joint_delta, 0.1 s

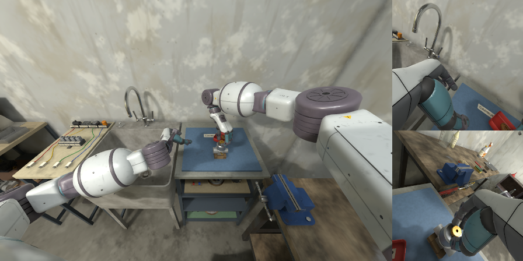R joints 107 6 -109 59 -70 110 12, 731 3 143, -1 3 -100, -77 -64 -1, 28, tips 21 33 153, 34 81 155, 9 83 155. L joints 42 55 -44 133 1 -76 136, 655 205 191, 67 -49 -57, -58 -81 1, 45, tips 21 -13 153, 21 -103 155, 9 -55 92. Torso joints 527. Camera 163 21 655, 76 18 -62, 23 -97 0

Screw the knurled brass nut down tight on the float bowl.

R527505470591392479320501t500500500i500501500m500500500 L500500500500500500500499t500500500i500499500m500500500
